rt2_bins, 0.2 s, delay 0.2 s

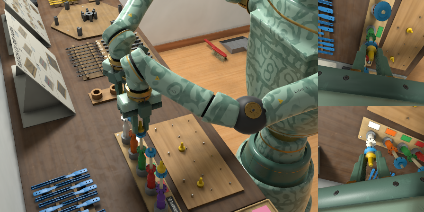R 590 -119 972, 0 0 -100, -55 84 0, 21. L 591 29 972, 0 0 -100, -100 -5 0, 21. Base. Camera 829 732 1706, -29 -69 -66, -92 39 0

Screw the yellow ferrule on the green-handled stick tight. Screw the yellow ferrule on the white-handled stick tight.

0 128 128 128 128 127 217 171 127 128 127 128 129 217 184 128 128 128
